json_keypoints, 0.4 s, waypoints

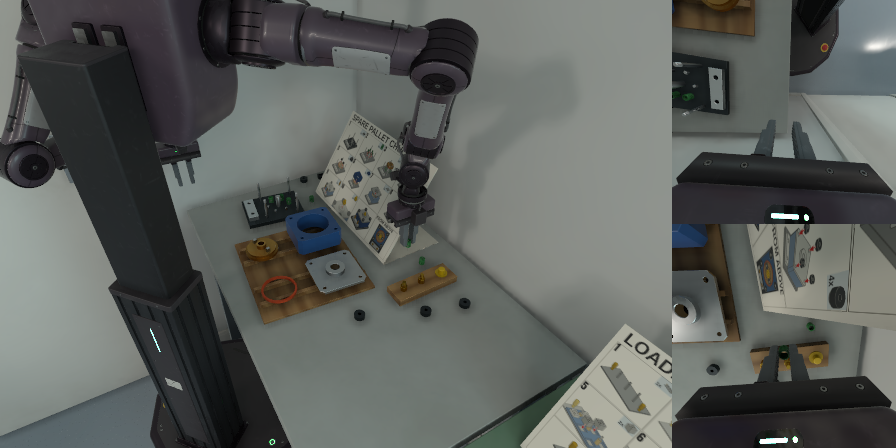R 270 -470 864, 1 0 -100, 73 -68 1, 15. L 248 182 922, 0 0 -100, -71 71 0, 23. Base. Camera -604 -623 1590, 73 29 -61, 36 -93 -2
{"right": {"points": [269.3, -469.6, 983.9, 257.3, -458.4, 863.8, 282.7, -481.9, 864.0]}, "left": {"points": [248.3, 182.8, 1041.8, 232.9, 197.7, 921.7, 263.3, 167.2, 921.8]}, "base": [0.0, 0.0, 0.000]}

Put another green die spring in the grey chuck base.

{"right": {"points": [245.1, -404.4, 1003.9, 239.0, -396.5, 883.9, 250.8, -413.1, 883.9]}, "left": {"points": [247.7, 183.0, 1042.0, 232.4, 197.7, 922.0, 262.8, 167.3, 922.1]}}
